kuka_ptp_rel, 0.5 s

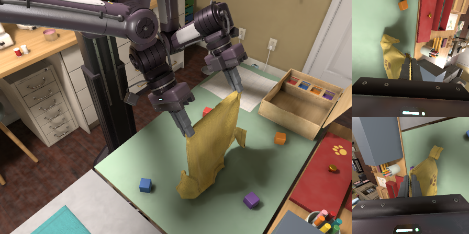R joints 107 30 -115 114 -59 -28 72, 534 -71 287, 58 8 -81, -80 -11 -59, 5. L joints 7 -4 -3 124 -63 -100 -20, 503 152 287, 59 8 -81, 80 11 59, 3. Torso joints 855. Base. Camera 832 -352 759, -54 44 -72, 64 77 -1

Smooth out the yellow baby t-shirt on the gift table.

R: PTP_REL {A1 -3.20, A2 0.10, A3 -3.32, A4 5.42, A5 -0.20, A6 -1.66, A7 4.63}
R: GRIP(7.0)
L: PTP_REL {A1 -10.95, A2 2.87, A3 -2.96, A4 4.59, A5 2.30, A6 1.29, A7 1.82}
L: GRIP(0.9)
